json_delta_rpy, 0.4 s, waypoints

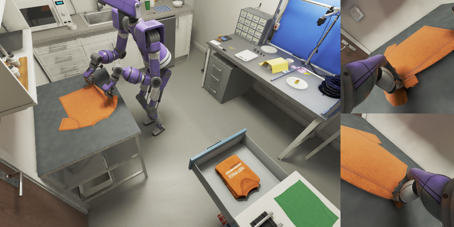R 477 -144 43, 3 0 -100, 100 1 3, 0, tips 14 39 125, 22 50 126, 3 50 125, -13 47 122. L 428 129 74, 3 0 -100, -100 -2 -3, 0, tips 16 -36 124, 21 -48 125, 4 -45 124, -12 -47 122. Base. Camera 667 1196 973, -41 -52 -75, -79 61 0

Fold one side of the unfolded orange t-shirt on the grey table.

{"right": {"position": {"x": 11.8, "y": 0.5, "z": 11.3}, "rotation": {"roll": 0.0, "pitch": 0.1, "yaw": 0.0}, "thumb": {"thumb_x": 7.3, "thumb_y": 40.9, "thumb_z": -24.2}, "index": {"index_x": -3.5, "index_y": -24.3, "index_z": -12.9}, "middle": {"middle_x": 1.8, "middle_y": -12.3, "middle_z": -7.4}, "ring": {"ring_x": 0.0, "ring_y": -0.1, "ring_z": 0.0}}, "left": {"position": {"x": 35.8, "y": 0.8, "z": 22.9}, "rotation": {"roll": 0.0, "pitch": 0.1, "yaw": 0.0}, "thumb": {"thumb_x": 4.1, "thumb_y": -37.3, "thumb_z": -19.3}, "index": {"index_x": -3.2, "index_y": 23.7, "index_z": -13.3}, "middle": {"middle_x": 1.0, "middle_y": 9.3, "middle_z": -5.8}, "ring": {"ring_x": 0.0, "ring_y": 0.1, "ring_z": 0.0}}, "base": {"forward": 0.1, "left": 0.1, "turn_left": 0.0}}
